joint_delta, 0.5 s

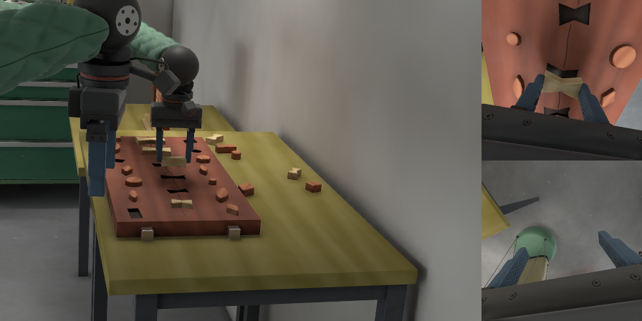R joints 96 88 -77 132 -77 103 -135, 493 -465 233, 0 0 -100, 0 -100 0, 110. L joints 84 62 -89 131 85 -88 -15, 575 251 49, 0 0 -100, -99 -12 0, 54. Torso joints 628. Base. Camera 605 -1499 568, 7 96 -28, 100 -5 8

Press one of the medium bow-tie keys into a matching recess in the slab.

R501500500500501501500500 L494498486497486513500490 T499 B500500500
